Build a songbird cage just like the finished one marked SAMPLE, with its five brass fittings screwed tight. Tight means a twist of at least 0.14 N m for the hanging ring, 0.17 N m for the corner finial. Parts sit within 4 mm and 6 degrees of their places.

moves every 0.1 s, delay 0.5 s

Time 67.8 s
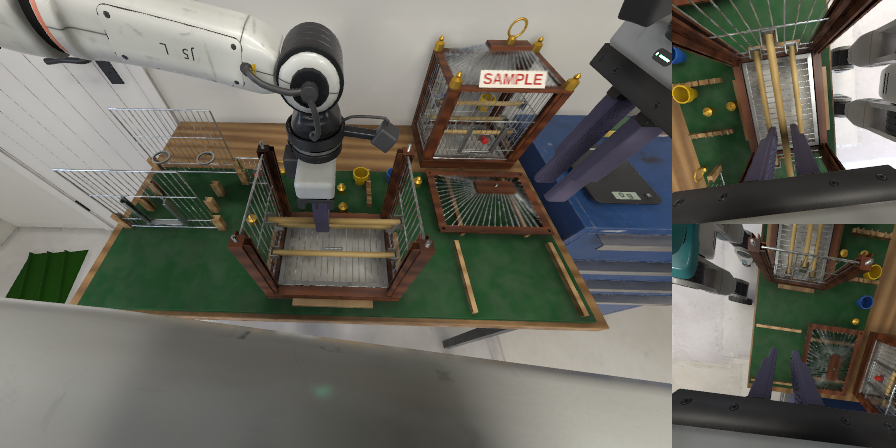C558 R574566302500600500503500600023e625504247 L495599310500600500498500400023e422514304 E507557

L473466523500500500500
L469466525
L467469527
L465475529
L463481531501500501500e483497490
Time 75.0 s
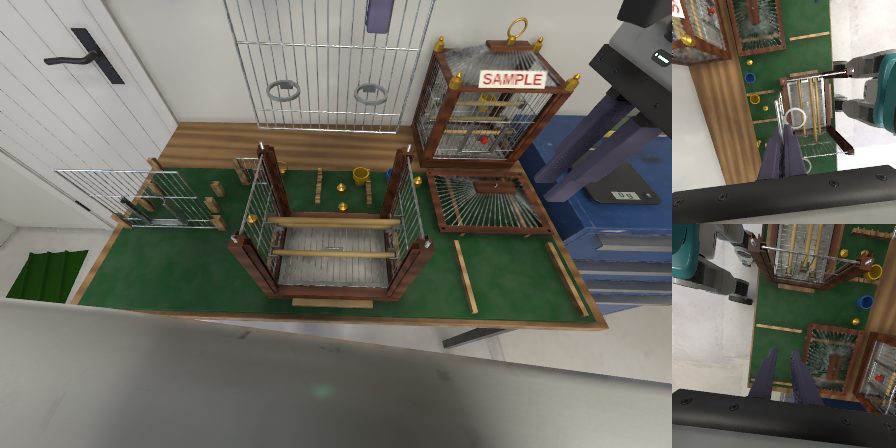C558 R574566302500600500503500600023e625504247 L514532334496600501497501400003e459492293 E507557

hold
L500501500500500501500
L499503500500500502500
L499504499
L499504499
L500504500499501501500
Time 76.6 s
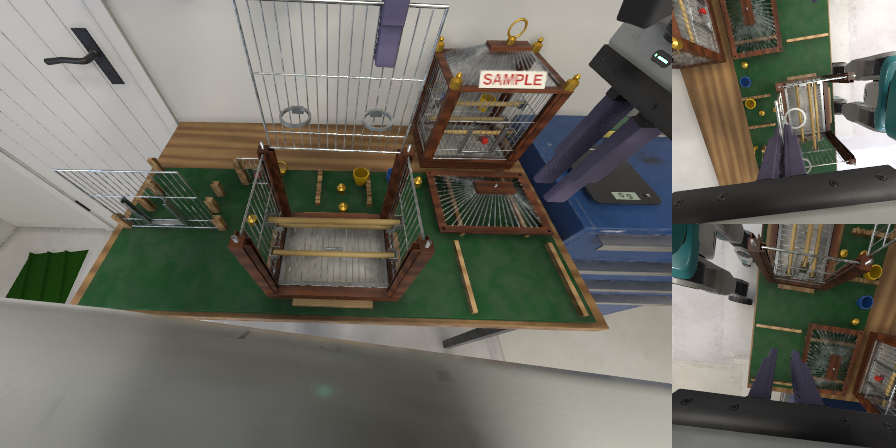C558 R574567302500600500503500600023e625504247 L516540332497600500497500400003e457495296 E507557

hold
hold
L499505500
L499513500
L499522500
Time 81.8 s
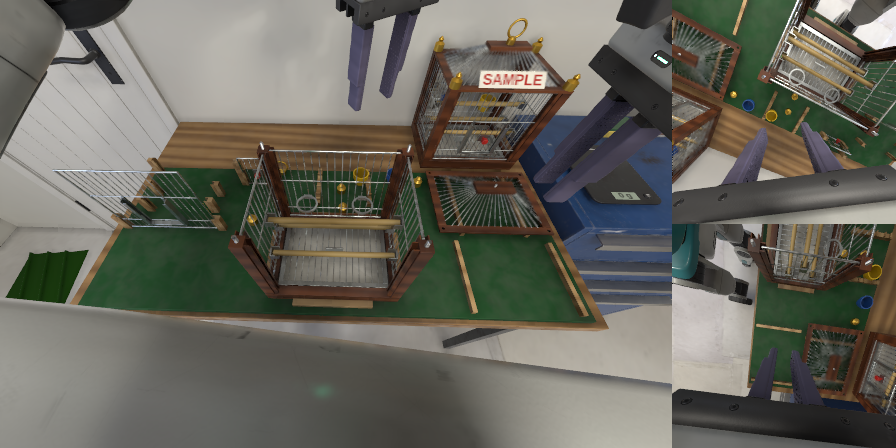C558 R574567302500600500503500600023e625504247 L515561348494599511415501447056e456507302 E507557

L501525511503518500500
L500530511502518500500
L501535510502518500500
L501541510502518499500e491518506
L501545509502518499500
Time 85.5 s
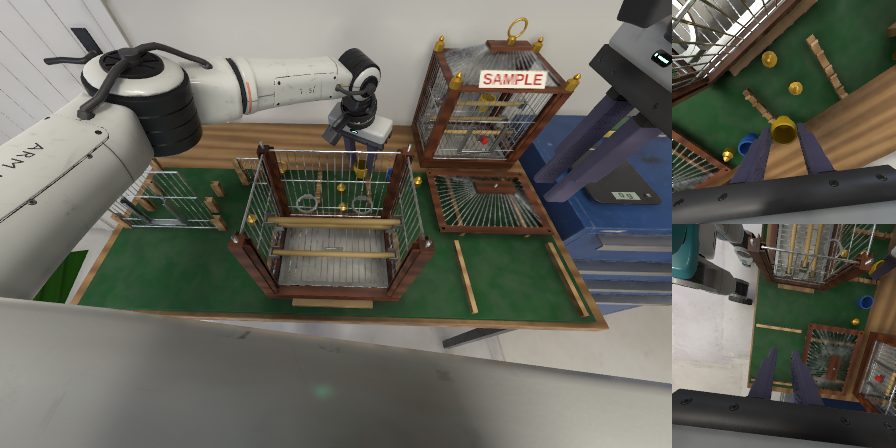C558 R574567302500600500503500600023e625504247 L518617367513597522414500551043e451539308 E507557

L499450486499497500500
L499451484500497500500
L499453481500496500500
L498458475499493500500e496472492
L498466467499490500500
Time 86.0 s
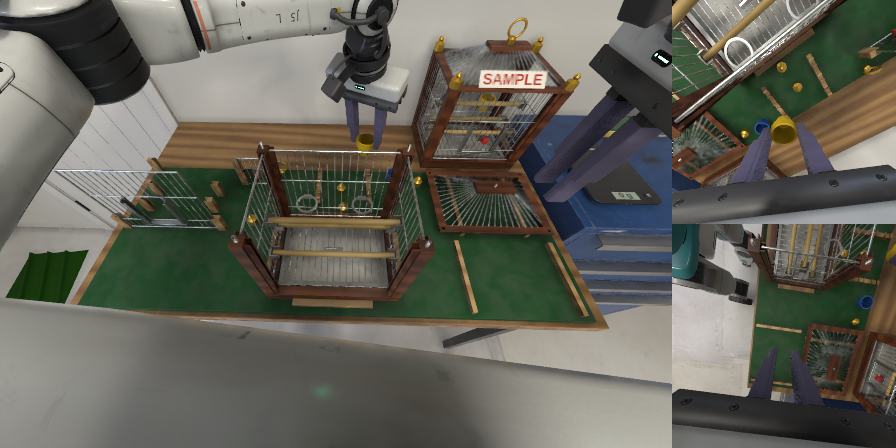C558 R574567302500600500503500600023e625504247 L517590359511597522411499546043e445524308 E507557

L497479459500487501500
L497492455499484501500
L497505457499484500500
L497517462499485500500
L497531473499489500500
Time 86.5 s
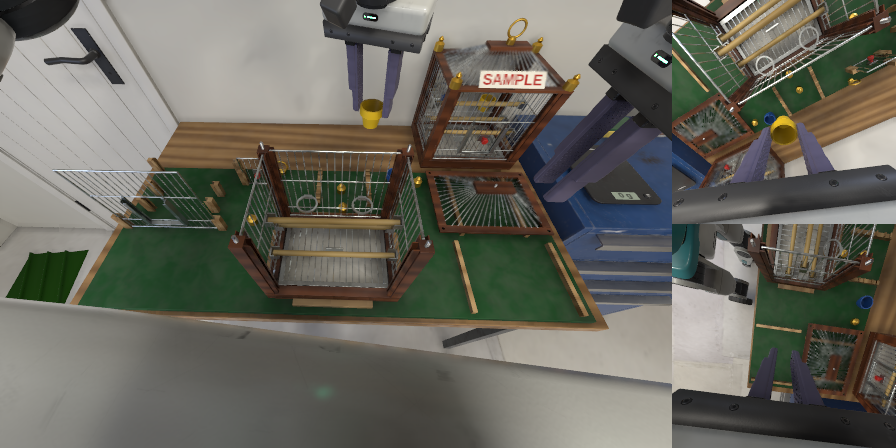C558 R574567302500600500503500600023e625504247 L517565348509597523407500537043e442510304 E507557

L499541484499492500500
L500548493499495500500
L500549498500497500500e504518507
L500542501500498500500e503515505
L500533502
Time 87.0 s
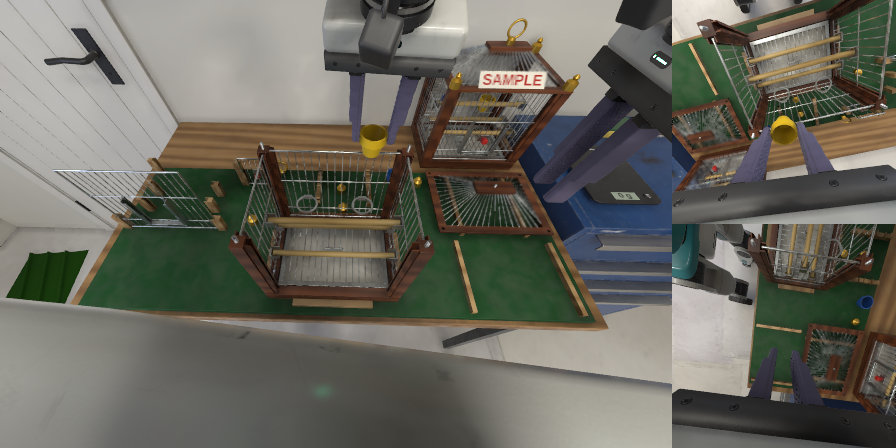C558 R574567302500600500503500600023e625504247 L515566326502597525401500511043e439502302 E507557

L500525504
L500519504
L500510503
hold
hold
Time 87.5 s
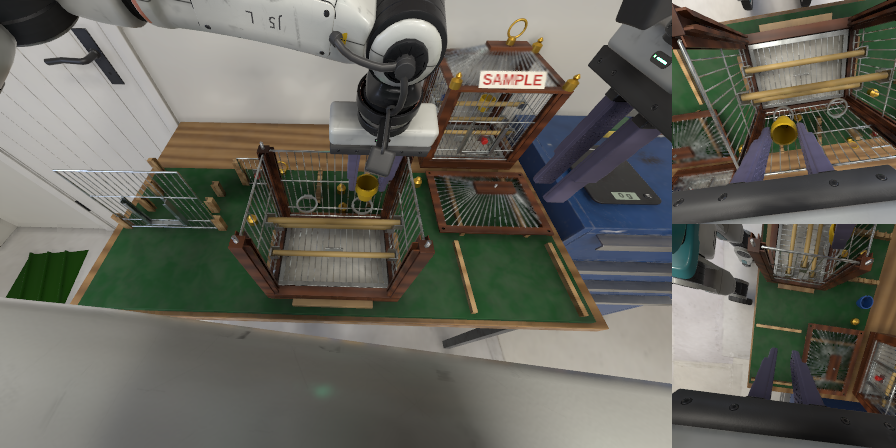C558 R574567302500600500503500600023e625504247 L515590324500597525400499503043e441510305 E507557

L500500500
L500501501
L500506503
L500510504500500499500
L500513503
L500514501
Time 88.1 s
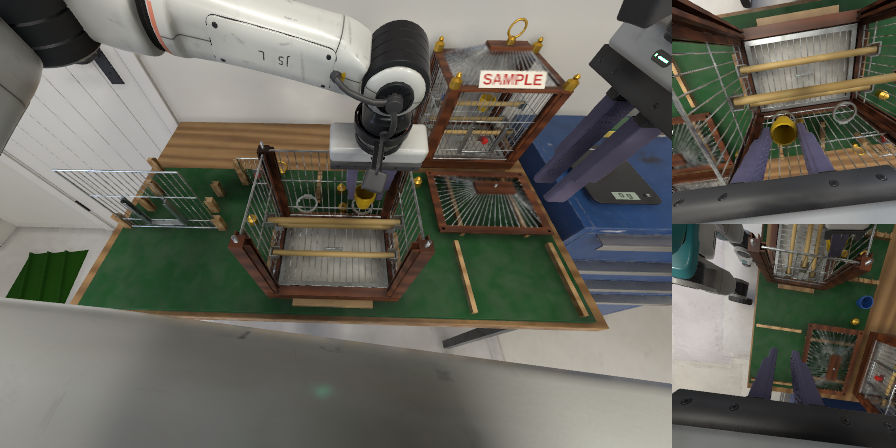C558 R574567302500600500503500600023e625504247 L515597325500597525400499503043e441515306 E507557

L500512500
L500509500
L500507500
L501505500500500500511
hold
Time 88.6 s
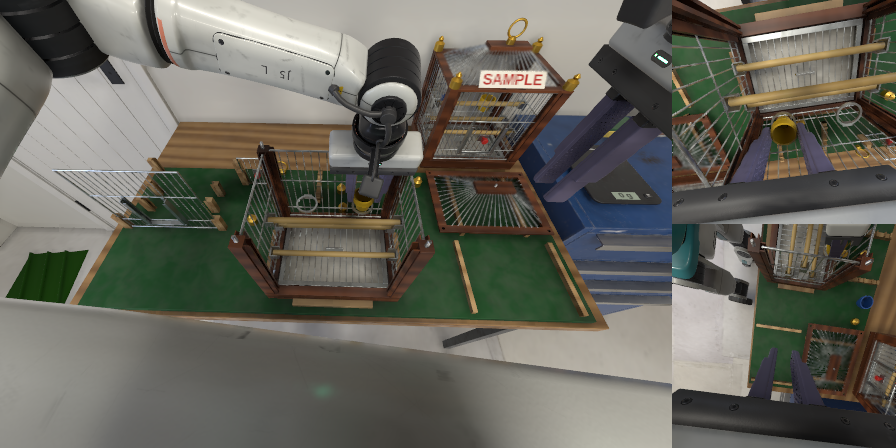C558 R574567302500600500503500600023e625504247 L515601326501597525400500503043e441517307 E507557

L500501500
hold
hold
hold
hold
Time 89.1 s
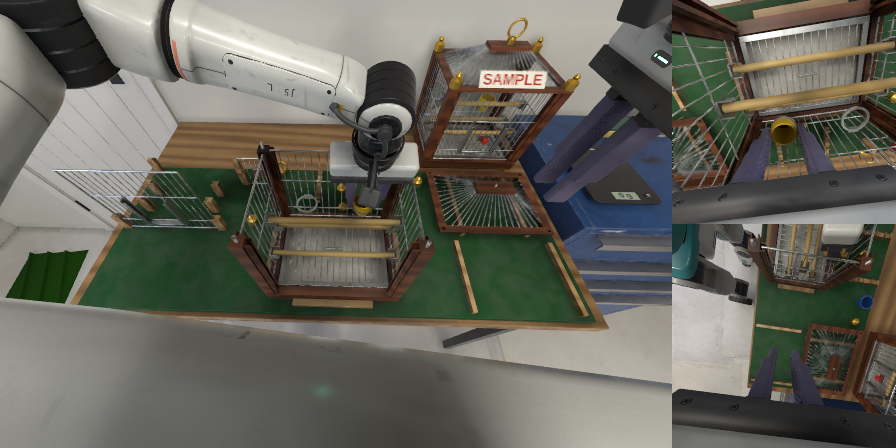C558 R574567302500600500503500600023e625504247 L515605326501597525400500503043e442520307 E507557

hold
R497504505501496499534 L499490498
R494509512501492499500 L497479495
R492514518501488498500 L488473494499500500500
R490518522502485498500 L478471493498499500500
R487519523503483498500 L470468493497500500500
R487519524503483498500e487501520 L465466493497500501500
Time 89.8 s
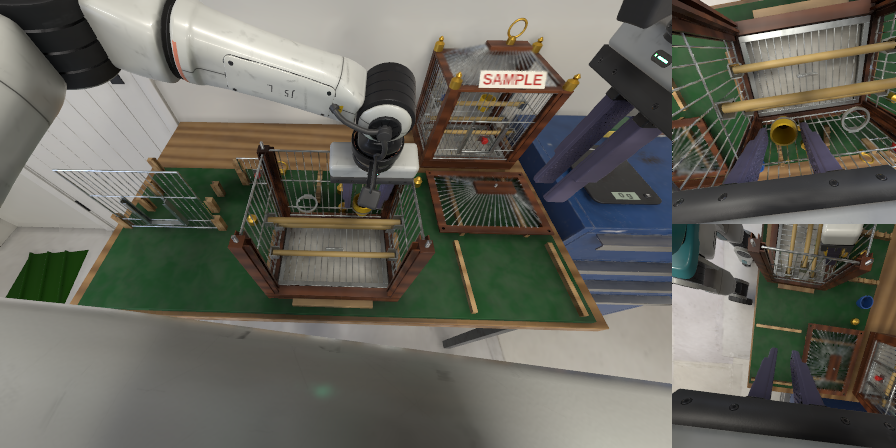C558 R574567303500600500502500600023e625504247 L515605326501597525400500503054e442520307 E507557

R488519525503483498500e486502521 L462466492497500501500
R488520525503482498500e486504521 L461468491496500500500
R488520525502482498500 L458472491496500501500
R488520525502483498500 L455477491496500501500
R487519525503483498500 L452483491496500501500
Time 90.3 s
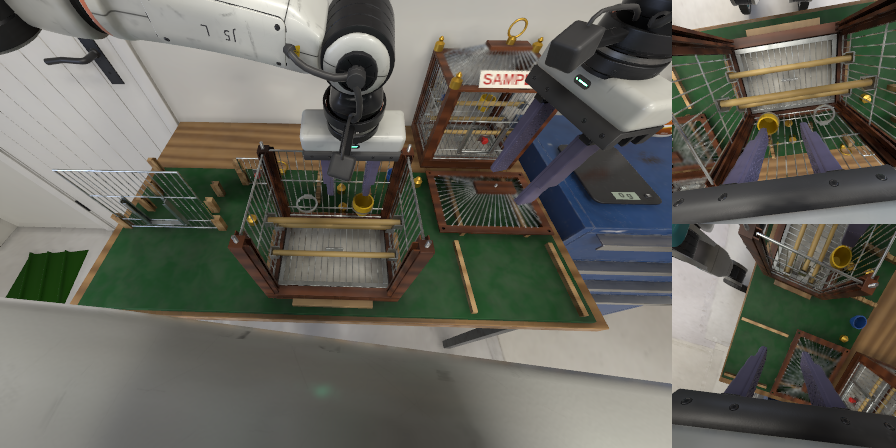C558 R569575313503600504476497597057e620505256 L504589323501597522400501503054e432512305 E507557

R487519524503483498500 L450488490496500501500e457501475
R487519524503483498500 L449494490496500501500
R488519525503483498500 L448497490495500501500
R488519525503482498500 L448498490495500501500
R488520525503482498500 L448498490495499501500
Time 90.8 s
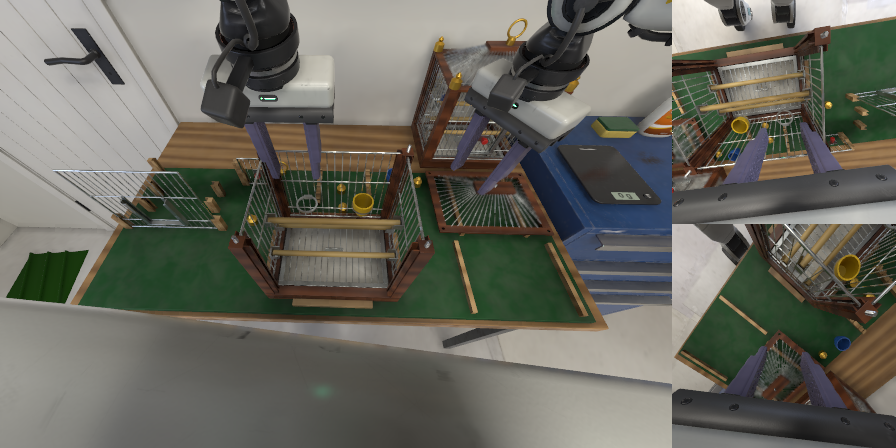C558 R562587327505600508445496584057e612508268 L482574318501599517400501503054e409507297 E507557

R487520525503483498500 L449496490495499501500
R487519524503483498500 L450494490495500501500
R487519524503483498500 L452493490496500501500
R487519525503483498500 L455493491496500501500e482511471
R487519525503483497500 L465494493496500501500
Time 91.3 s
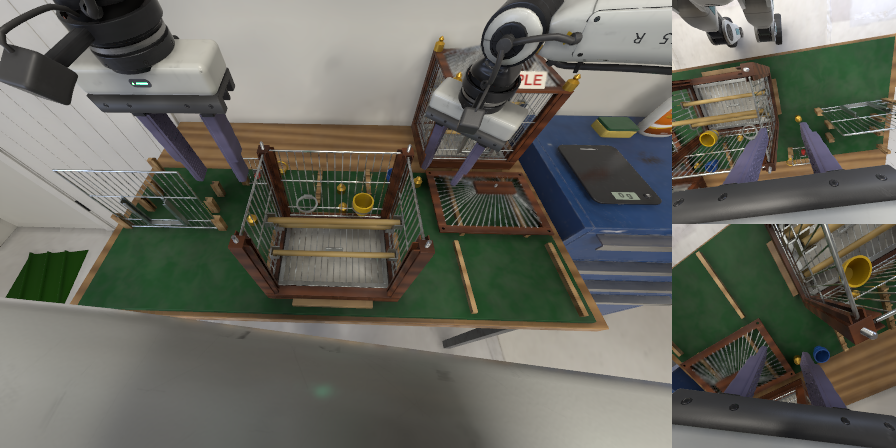C558 R555597340505599514421495561057e604514277 L454571312501600509400501503054e386512281 E507557

R487519525503483498500 L476496496497500501500
R487519524503483498500 L488498498
R489518522503485498500
R491513517502488499500
R494508511501492499500
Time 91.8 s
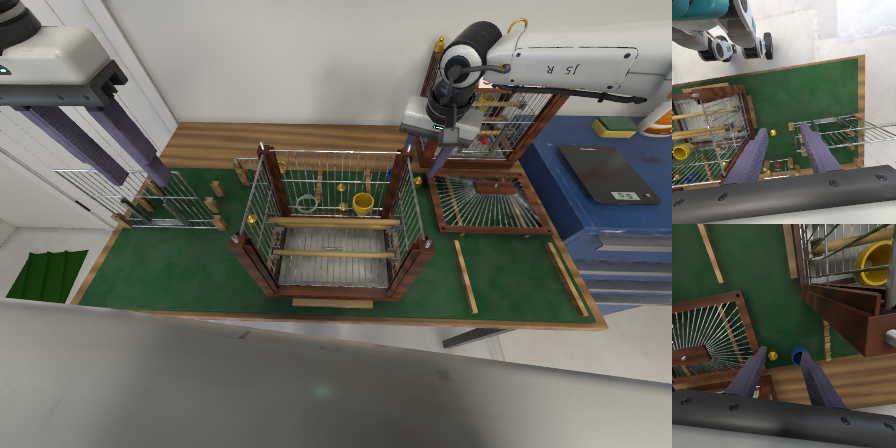C558 R548608354504598520405497532057e595522285 L429567307501600502400501503054e371521264 E507557

R497504505501496499500
hold
hold
R501500500
R501502501
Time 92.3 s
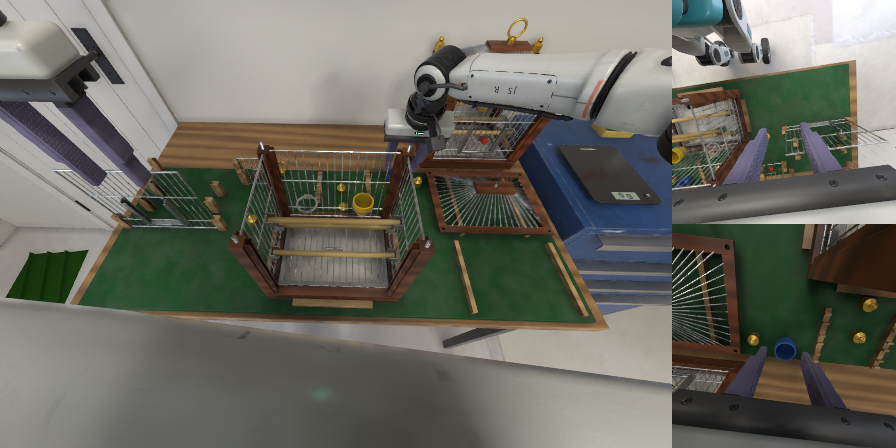C558 R542617365501597524400500505057e585530290 L425567306500600500400500503054e370522260 E507557

R500511504
R500522506
R501524506501500501500
R501520505501500501484
R500512503
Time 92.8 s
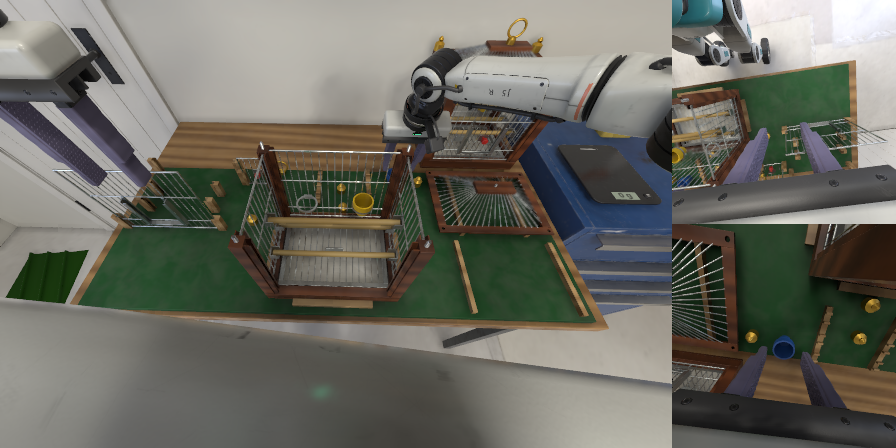C558 R542617366501597525400500503057e584531291 L425567306500600500400500503054e370522260 E507557

R499505502
hold
hold
hold
R500500500500501500496
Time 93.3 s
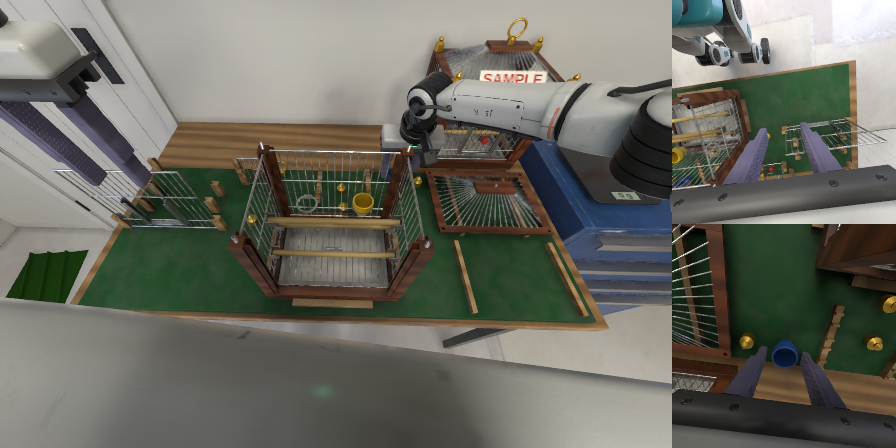C558 R542628368500597525400500503057e581538291 L425567306500600500400500503054e369522260 E507557

hold
hold
R500489499
R499476498
R495464494e507473497
R491457489
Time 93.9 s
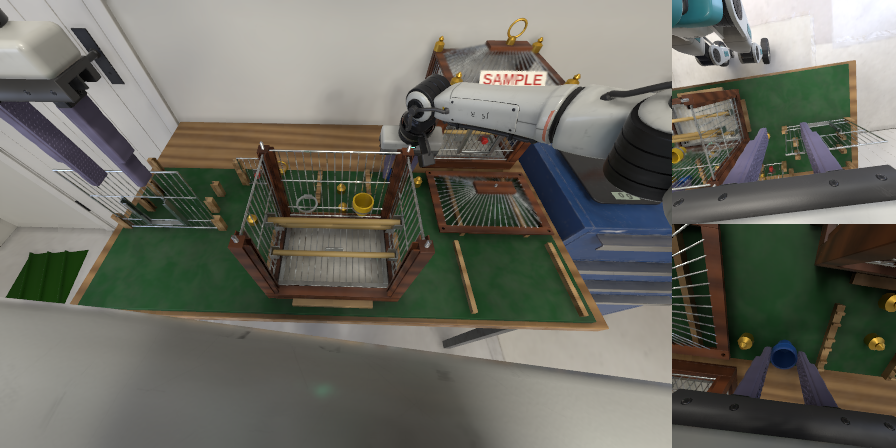C558 R542628369500597525400499504043e580539292 L425567306500600500400500503054e370522260 E507557

R490452486
R489450486
R489450486 L500500500
R489451485
R487452484
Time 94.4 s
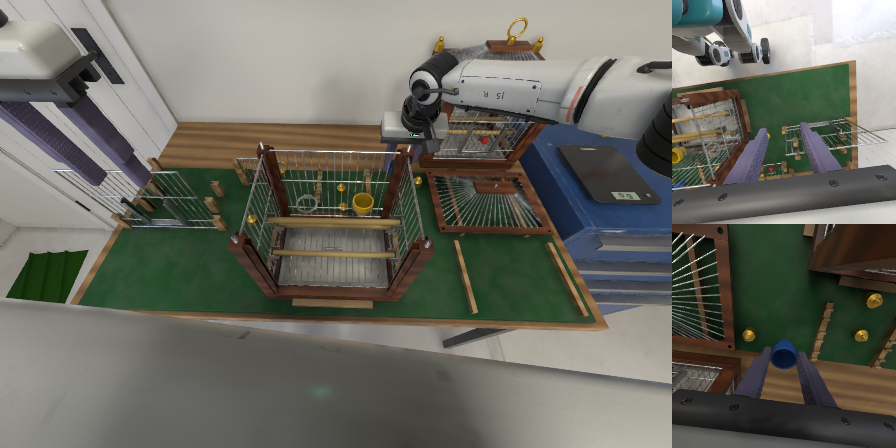C558 R540617367500597526400500504043e582532291 L425567306500600500400500503054e370522260 E507557

R484453483
R478457480
R472462478
R467470475500499499500
R463477473e480480497
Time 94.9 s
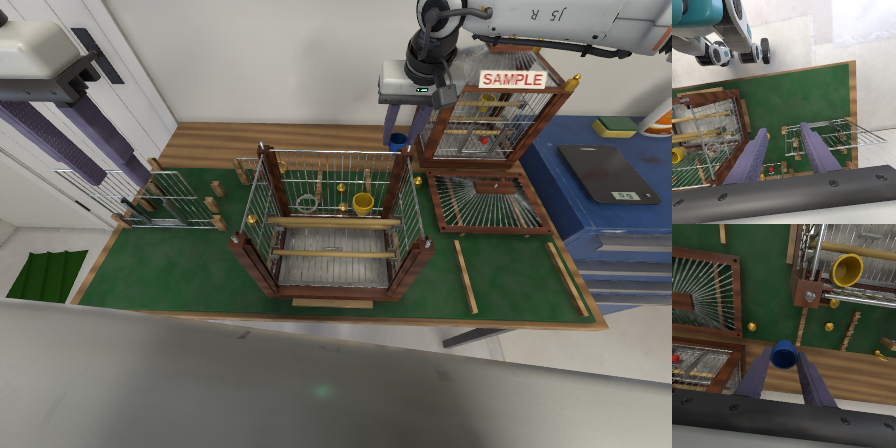C558 R535589359500597526400500504043e585516288 L425567306500600500400500503054e370522260 E507557

R459484472e477483498
R457491472e474488500
R456495472e472491501
R456497472e471493500
R458502473e471496500
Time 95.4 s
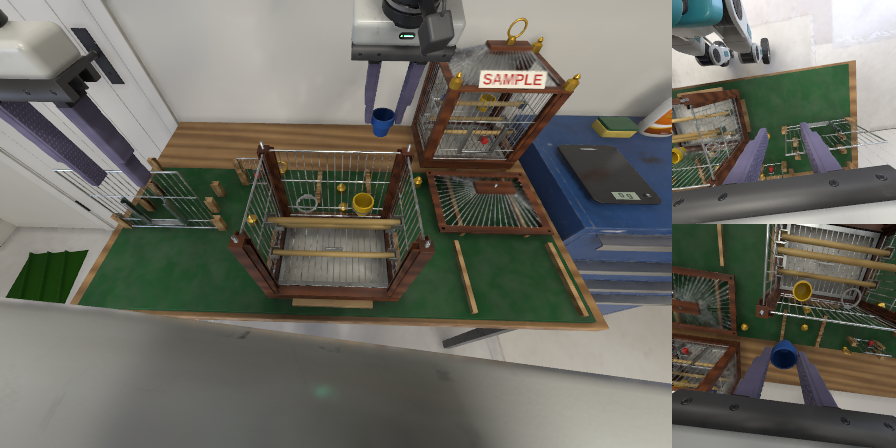C558 R520569347501597526400500503043e581504285 L425567306500600500400500503054e370522260 E507557

R462508476499500501500e472499501
R470519482
R480531488
R490542494
R497547498
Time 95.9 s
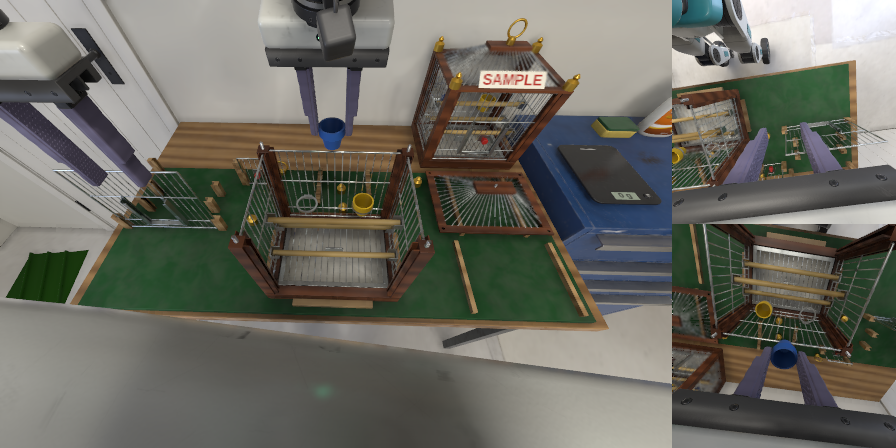C558 R497565331502597526400501503043e566497284 L425567306500600500400500503054e370522260 E507557

R500544501
R500536503
R500527504
R500519504
R501510503
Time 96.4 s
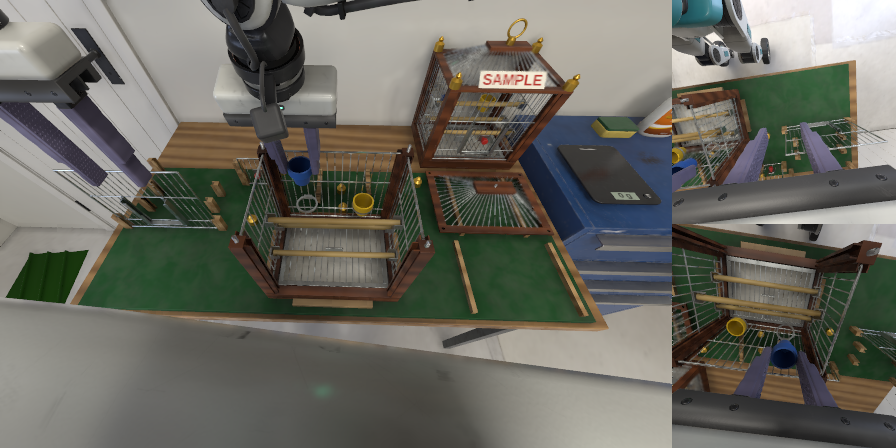C558 R485581324501597525400500503043e556501287 L425567306500600500400500503054e370522260 E507557

R501503501
hold
hold
R500505502
R500511504
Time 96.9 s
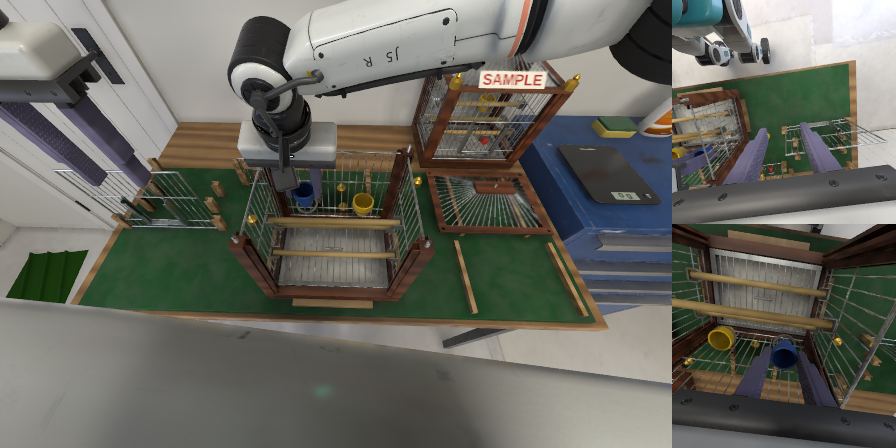C558 R485597326501597525400500503043e554510290 L425567306500600500400500503054e370522260 E507557

R500514503500499500500
R500512502
R500511501
R500509500
R500507500
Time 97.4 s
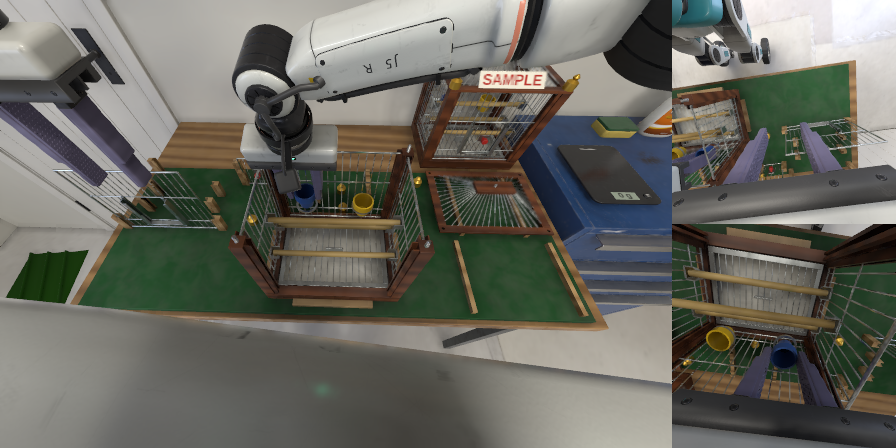C558 R485598326501597525400500503043e554511290 L425567306500600500400500503054e370522260 E507557

R500504500500500500511
R500502500
R500502500
hold
hold
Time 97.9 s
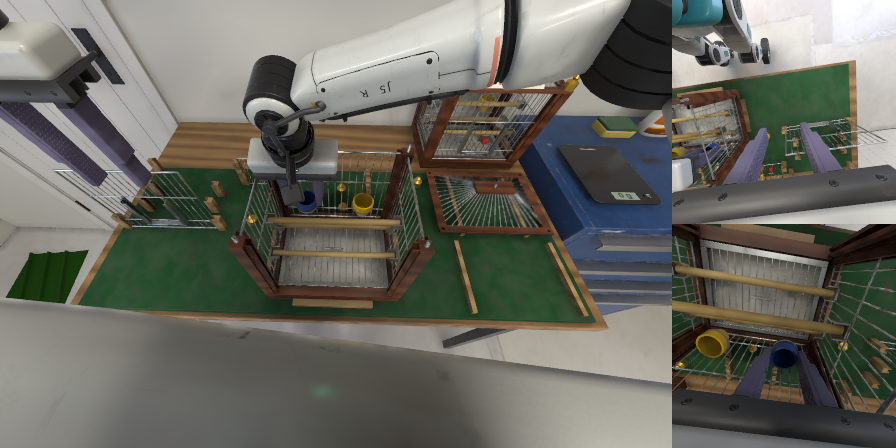C558 R485604327500597525400500502043e553514291 L425567306500600500400500503054e370522260 E507557

hold
hold
hold
hold
R500488498e500489497 L504504510503500500474
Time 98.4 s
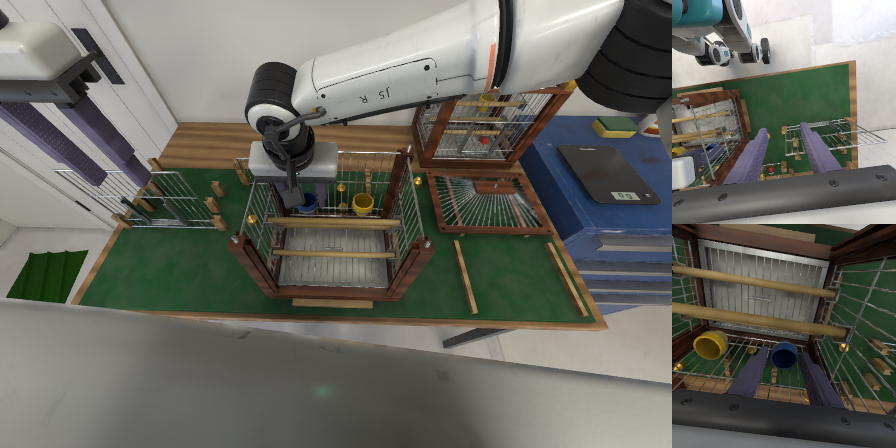C558 R485606327500597525400500502054e553515292 L425567306500600500400500503054e370522260 E507557

R500475495500501500500 L509508521506500500500
R502461496500504500500 L513512531509500500500
R505453499499506500500 L515517539512500500500
R507448501498507500500 L514522543514500500500
R509449501498508500500 L513526543514500499500
R518455503498511500500 L513531538511500499500e506504512
R528463505498514500500 L514535533507500499500e510501516
R540476509498516501500 L516536532505500500500e512504520
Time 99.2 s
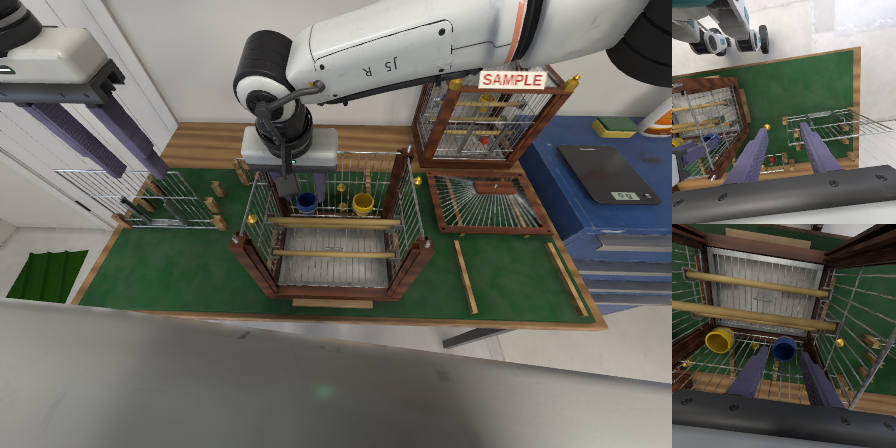C558 R486596326501597525400500505054e554509290 L428570314500600508400500503046e371522264 E507557

R548489510497517502500 L516536531505500500500e514508522
R552497510497517501500 L516537530505500499500e514509521
R553501510497518501500 L516536529504500499500
R553503510497518501500 L515535528504500500500
R554504511497518501500 L513532526504500500500
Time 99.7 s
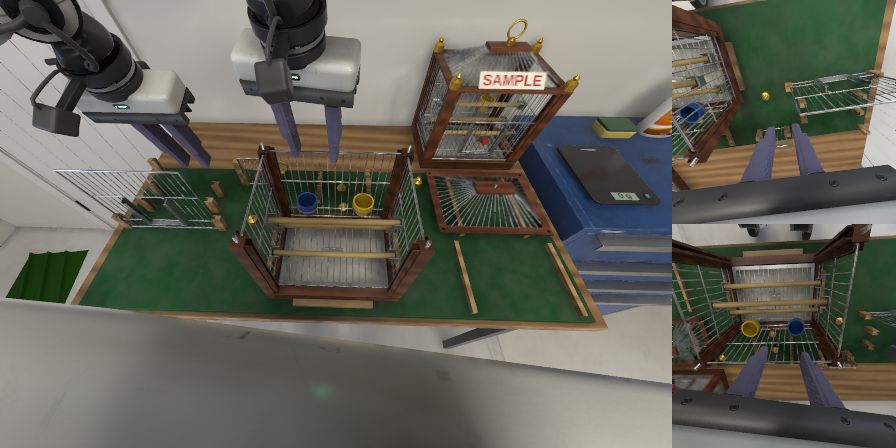C557 R494570327505597522403500523054e561498285 L435585336500596527400500503028e376523272 E507557

R553503511498517501500e529503490 L510524520
R552504510498517501500e527503490 L507516513502499499500
R552507510498518501500e526507491 L503508506
R552511511498518502500e525510492 L501502502501500500500
R551516510498518502500e523512493
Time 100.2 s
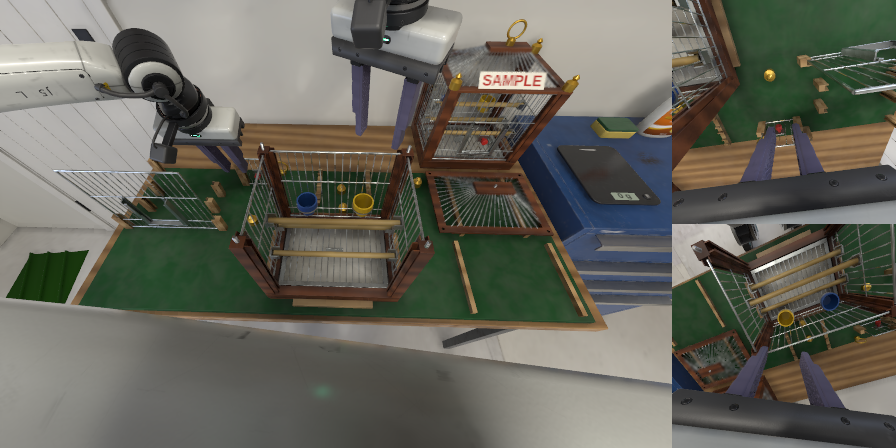C558 R522568333508599515416498554054e580498282 L444605352500594533400499502028e385528285 E507557

R548520510498518502500e520512494
R546524510499517502500e518515496
R544528510499517502500
R542532509499517502500
R540534508499516502500
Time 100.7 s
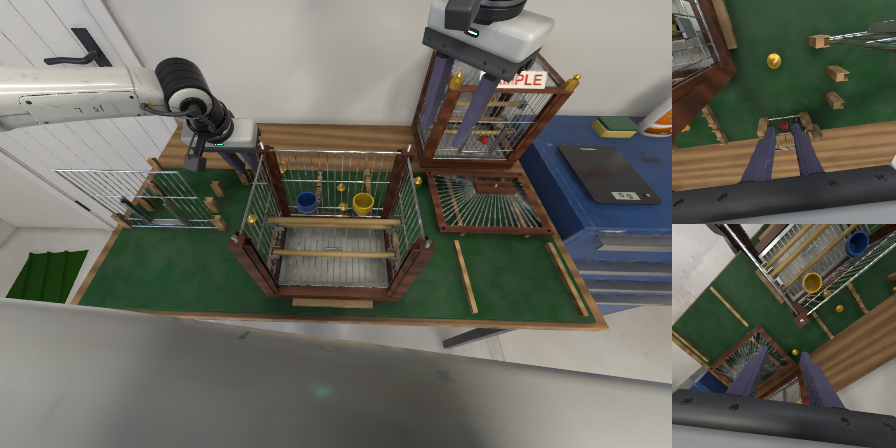C558 R550571338508599508438499579054e595501277 L447612358500593536400500502028e389531289 E507557

R539535508500516502500
R539535508500516502500
R538534508500515502500
R535532508500514502500
R527525506500511501500
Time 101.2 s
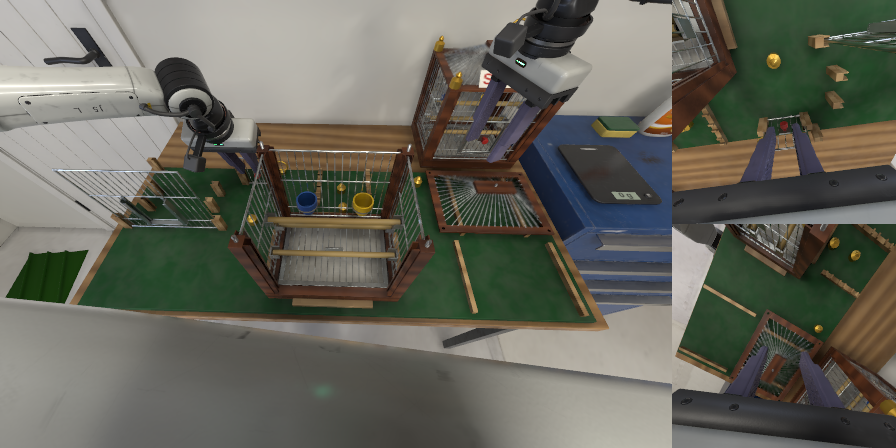C558 R575585344505600502467499595054e605510275 L447612358500593536400500502028e389531289 E507557

R517516504500507500500
R508507503500504500500
R502502501
hold
hold
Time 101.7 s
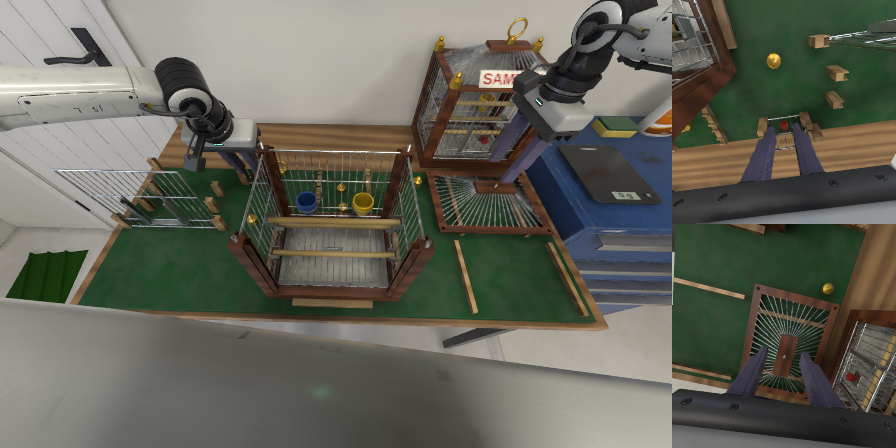C558 R596604348501600500496500600054e609522275 L447612358500593536400500502028e389531289 E507557

L500508503
L500517507
L500523509
L501523510
L501519508
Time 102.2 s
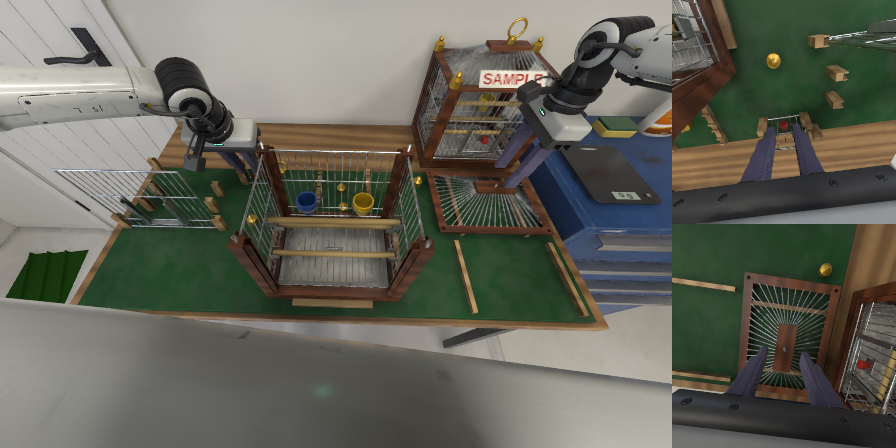C558 R601608349500600500503500600054e609525276 L447612358500593536400500502028e389531289 E507557

L500514505500500499472e505503504
L500507503
L500503501
L500501500
hold
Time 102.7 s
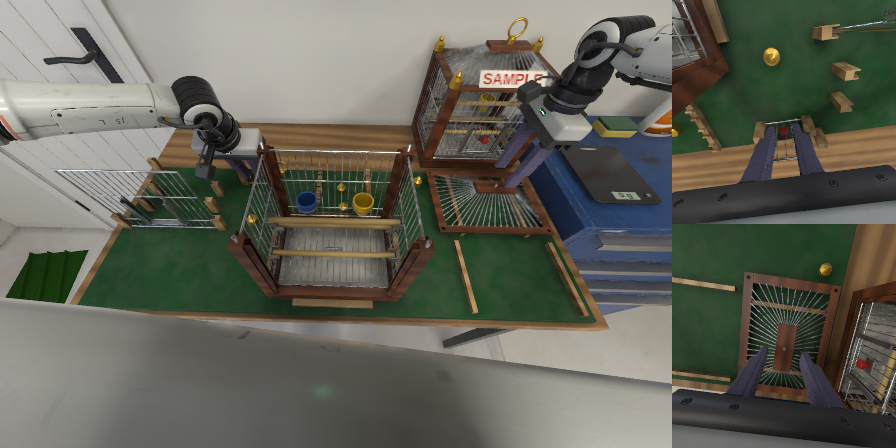C558 R601608349500600500503500600054e609525276 L447621361500593536400500502028e392535292 E507557

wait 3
L500490500
L500478500
L500468500
L498466498
L493465493500500501500
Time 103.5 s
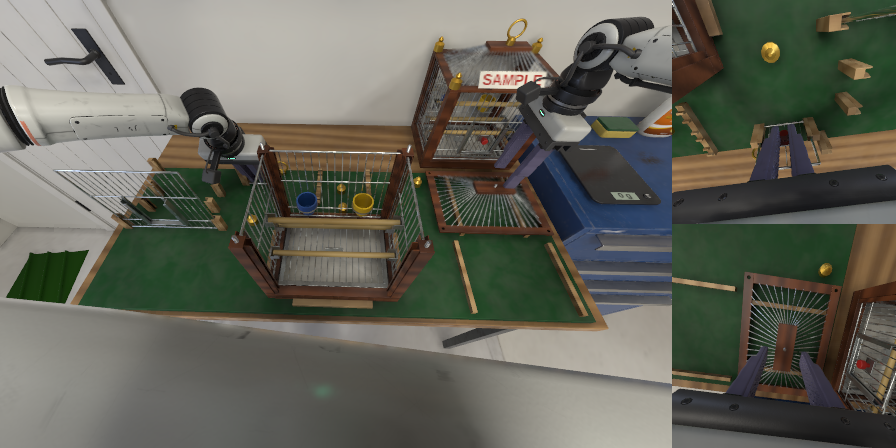C558 R601609349500600500503500600054e609525276 L447625363501593536400500502014e393536293 E507557

L485465487
L480463481
L476461478
L474461476500500501500
L473462475
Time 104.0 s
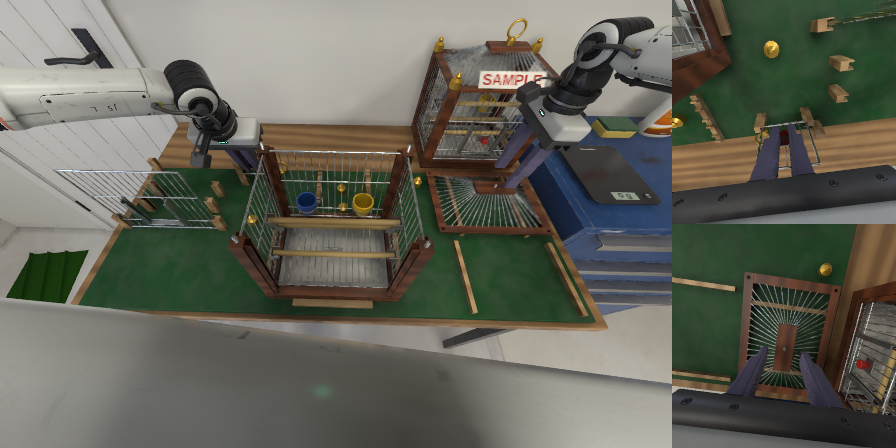C558 R601609349500600500503500600054e609525276 L447613363501593536400501502014e391531291 E507557

L471464474499500502500
L468467472499500502500
L466472471
L463475470500500502500
L462479469500500503500
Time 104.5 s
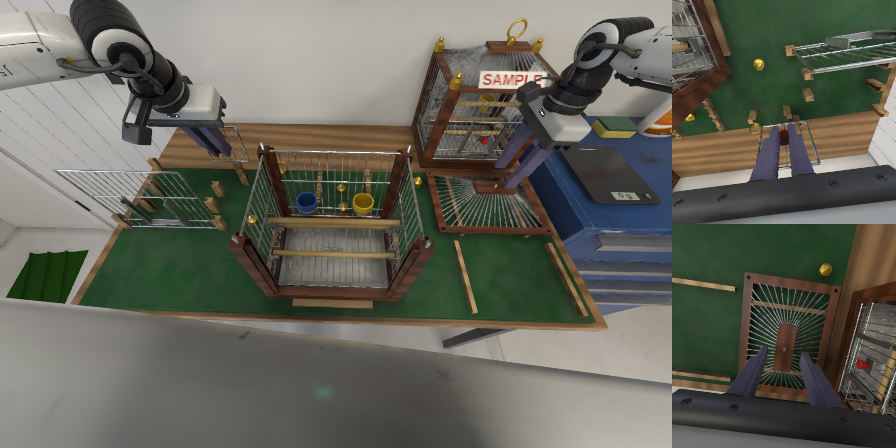C558 R601609349500600500503500600054e609525276 L436593352500593537400499502014e379526278 E507557

L461482469499500503500
L463487470499500503500
L466493472
L473504476500500502500
L481518481e498518473
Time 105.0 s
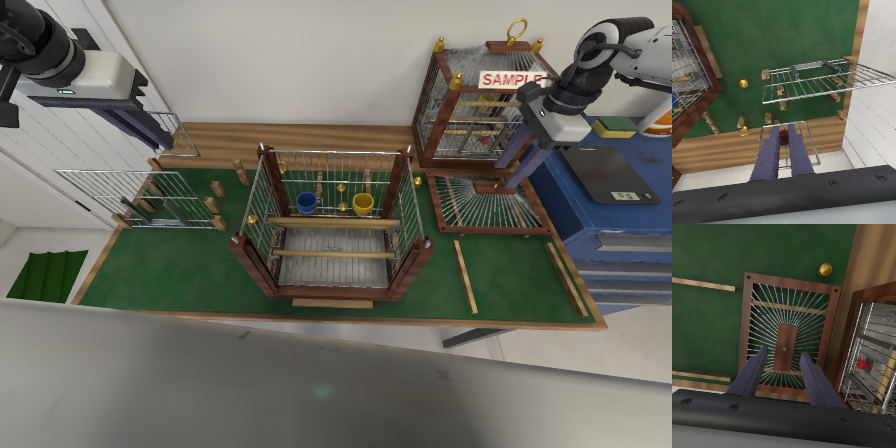C558 R601609349500600500503500600054e609525276 L418576337498593537400497503014e368527259 E507557

Re500498500 L490533487e498517478
L497541493500500501500
L500538497500500501500
L501532499
L501523504
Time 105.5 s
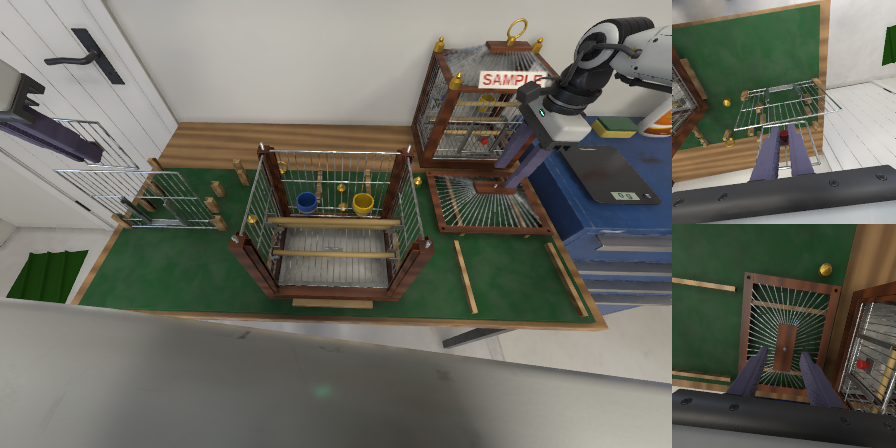C558 R601609349500600500503500600054e609525276 L400571322495593537400493503014e363536239 E507557

L500516508
L500508506
hold
L500500500
hold
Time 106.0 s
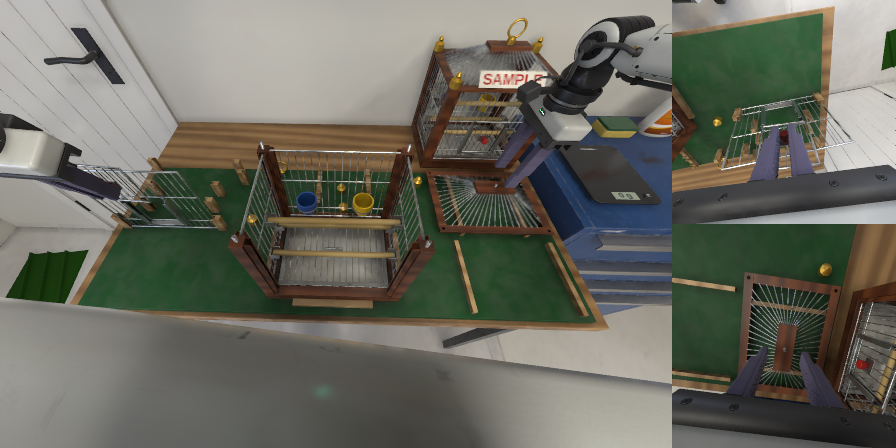C558 R601608349500600500503500600054e609524276 L398589318493593537400491503014e363540231 E507557

hold
L500500502500499500500
L501500504
L501500505
L500500505
L500500505
L501500505
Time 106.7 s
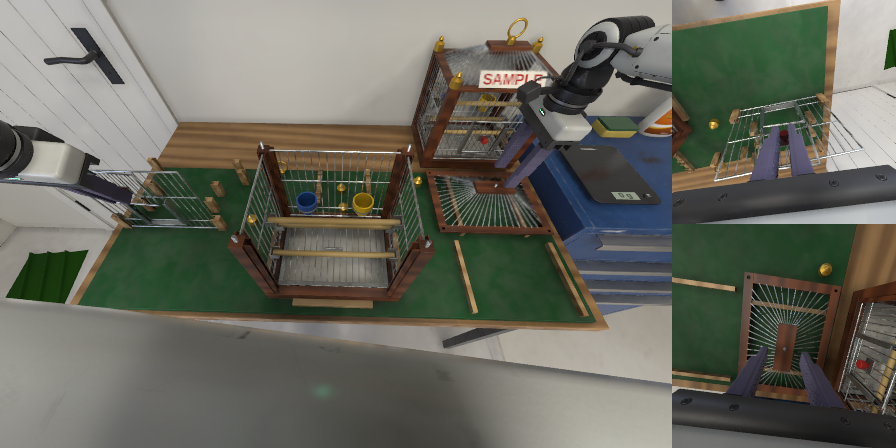C558 R601608349500600500503500600054e609524276 L398594320493593537400491503014e363540232 E507557

L503500503
L504500502500500499500
L502501501500500497500
L499502500500500495500
L499502500501500494500
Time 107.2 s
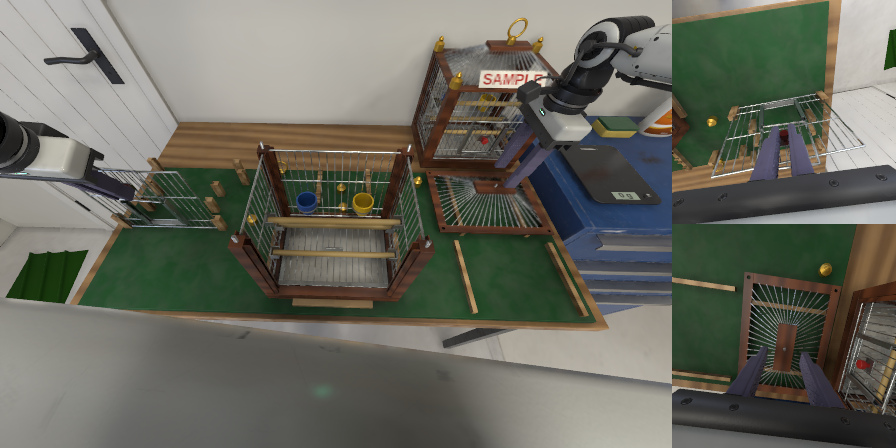C558 R601608349500600500503500600054e609524276 L398594323493593537400491502014e363539234 E507557

L499502500500500495500
L499503500500500497500
L500505500
L500506500
L499505500
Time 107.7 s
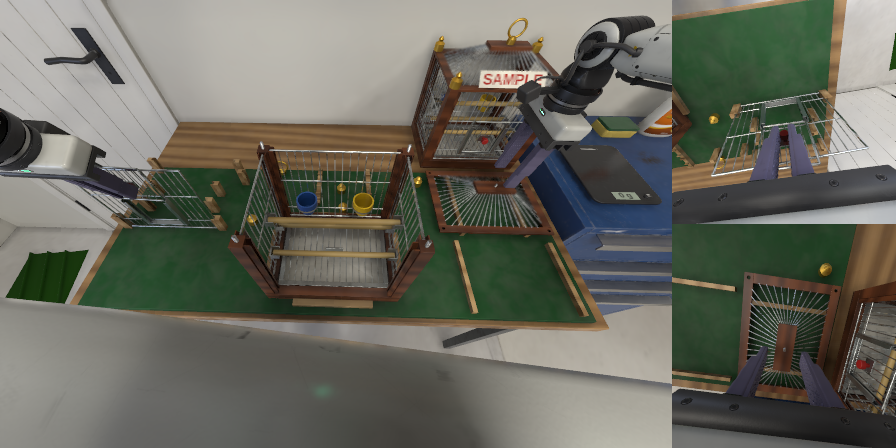C558 R601608349500600500503500600054e609524276 L399594324496593537400495502014e363538234 E507557

L499505499
L498504499
L499502499
hold
hold
